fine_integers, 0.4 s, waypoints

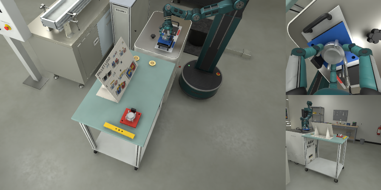R 330 -497 936, 11 7 -99, -86 -49 -13, 59, tips 0 -38 152, 31 18 152, -34 20 152. Base. Camera 1783 -259 2128, -53 -15 -83, -34 94 5
32964,-49718,93609,-26193,15163,-987,5926,0,-3830,15162,3111,1796,15162,-3427,1978,15188,0,0,0

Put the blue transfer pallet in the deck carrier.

32874,-49459,92964,-26248,15199,-842,4464,-100,-1441,14273,611,696,14262,-426,-222,13684,2,0,-1
